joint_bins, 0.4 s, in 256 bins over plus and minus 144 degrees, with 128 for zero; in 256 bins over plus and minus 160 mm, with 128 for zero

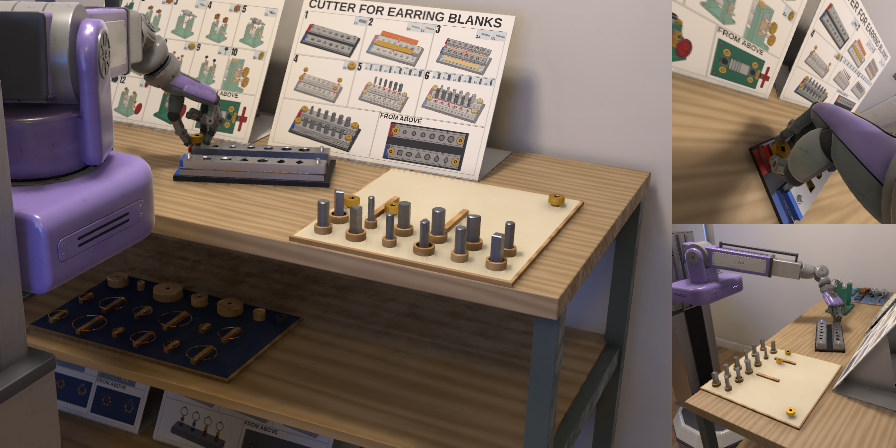R joints -26 80 116 -37 -63 72, 688 206 53, 3 0 -100, 83 -56 3, 17, tips 17 31 121, 24 64 123, 4 62 123, -8 29 65, -17 31 57. Torso joints 702. Base. Camera -864 -854 626, 83 42 -37, 45 -89 1

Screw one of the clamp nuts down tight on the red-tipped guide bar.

127 129 201 131 101 161 6 128 128 128 128 128 128 128 128 128 128 128 128 128 128 128 128 128 128 128
